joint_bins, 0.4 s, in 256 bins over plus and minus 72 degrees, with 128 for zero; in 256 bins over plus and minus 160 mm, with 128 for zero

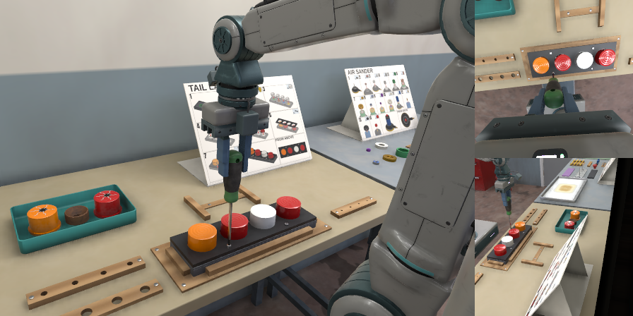R joints -14 -11 -6 117 -2 73 10, 373 33 1072, 1 -2 -100, -3 -100 2, 31. Torso joints 430. Base. Camera -117 388 1351, 74 -55 -40, -57 -82 6

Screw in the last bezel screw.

139 128 138 128 129 129 216 50 128 128 128 128
